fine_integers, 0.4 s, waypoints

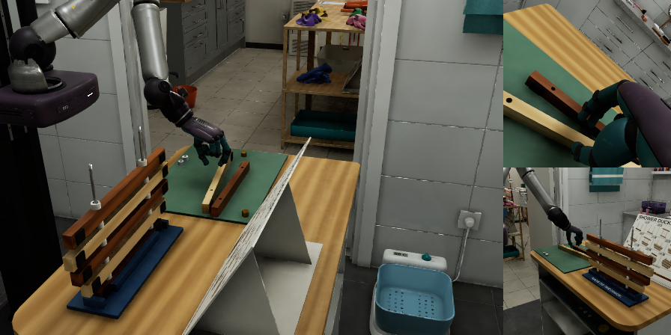R 544 49 80, 10 2 -99, 99 10 11, 27, tips 15 26 124, 24 68 126, 7 68 125, -10 40 66, -22 39 60. Base. Camera 1011 -1160 689, -26 86 -44, 96 28 0
54362,4877,8019,20590,22865,1354,2734,1520,2564,12404,2368,6821,12559,660,6775,12503,-985,3995,6613,-2162,3868,5955,0,0,0

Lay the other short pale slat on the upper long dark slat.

55272,5886,5236,20018,23136,1406,2719,1538,2575,12404,2404,6839,12560,662,6759,12497,-989,3999,6594,-2094,3853,5930,-2,12,0
